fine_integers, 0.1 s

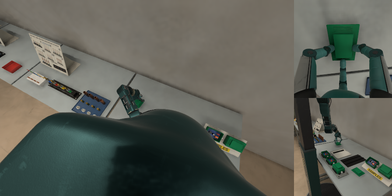R 371 283 46, 1 5 -100, -75 66 3, 50, tips 0 -35 152, 32 18 152, -25 14 151. Base. Camera 85 27 859, 39 19 -90, 43 -90 0
37146,28341,4604,-12868,28333,658,4997,0,-3452,15225,3153,1820,15187,-2505,1446,15135,0,0,0

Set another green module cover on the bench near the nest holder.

37807,24454,4704,-12096,28771,479,3257,0,-2911,15133,2391,1513,15097,-2231,1282,15084,1,0,-5
